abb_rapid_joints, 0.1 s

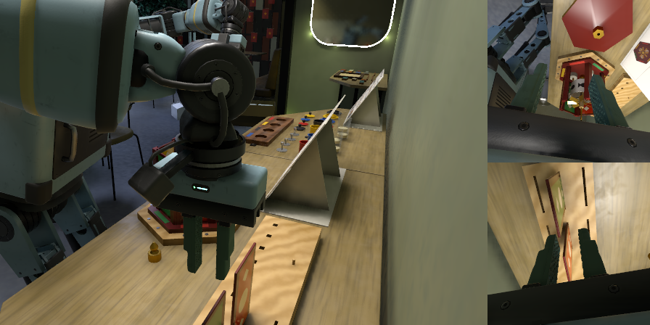R joints 126 65 -122 88 100 -80 121, 472 -474 212, -1 0 -100, -98 21 1, 24. L joints 128 78 -103 110 -57 93 -74, 357 353 320, -13 -40 -91, 95 -32 1, 50. Torso joints 497. Base. Camera 533 -796 468, -7 93 -37, 99 10 4
T_ROB_R: MoveAbsJ [126.1,65.3,-122.3,87.9,100.3,-80.3,120.8], vmax, fine, tool0;
T_ROB_R: g_MoveTo 23.8;
T_ROB_L: MoveAbsJ [128.0,78.3,-103.2,110.2,-57.0,92.5,-74.4], vmax, fine, tool0;
T_ROB_L: g_MoveTo 50.4;
Set_torso [496.9];
Set_base [0.0,0.0,0.0];

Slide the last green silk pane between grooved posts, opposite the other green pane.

T_ROB_R: MoveAbsJ [125.2,65.0,-122.1,85.2,100.1,-80.0,122.6], vmax, fine, tool0;
Set_base [0.1,0.0,0.0];
